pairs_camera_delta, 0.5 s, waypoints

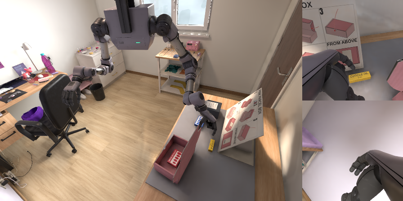R -491 13 928, 0 98 21, -17 20 -96, 54, tips 15 12 125, 24 81 125, 5 81 125, -14 81 122, -35 82 110. L 352 196 913, -16 96 25, -94 -22 26, 45, tips 15 -6 124, 24 -87 126, 5 -44 74, -11 -40 66, -27 -38 59. Base. Camera 865, -8 -77 -63

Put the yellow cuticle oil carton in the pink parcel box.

R: position x=+0 y=+0 z=+0 grip=+1 thumb thumb_x=+0 thumb_y=-1 thumb_z=+0 index index_x=+0 index_y=+0 index_z=+0 ring ring_x=+0 ring_y=+0 ring_z=+0 little little_x=+0 little_y=+0 little_z=+0 | L: position x=+40 y=+26 z=-18 rotation rx=-0.2 ry=-0.8 rz=-1.0 grip=+1 thumb thumb_x=+0 thumb_y=+0 thumb_z=+0 index index_x=+0 index_y=-1 index_z=+0 middle middle_x=+0 middle_y=+0 middle_z=+0 ring ring_x=+0 ring_y=+0 ring_z=+0 little little_x=+0 little_y=+0 little_z=+0 | base forward=+0 left=+0 turn_left=+0.0
